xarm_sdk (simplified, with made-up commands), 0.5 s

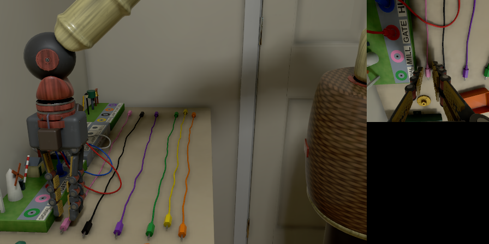R 677 373 39, -1 8 -100, -99 -13 0, 21. Base. Camera 342 902 433, 19 -91 -36, -98 -20 -1
arm.set_servo_cartesian([677.2, 373.2, 38.8, 179.8, 4.9, -82.8])
arm.set_gripper_position(138)
base.move(0.0, 0.0, 0.0)

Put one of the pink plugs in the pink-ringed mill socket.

arm.set_servo_cartesian([677.1, 373.4, 26.8, 179.8, 4.9, -82.8])
base.move(0.2, 0.0, 0.0)
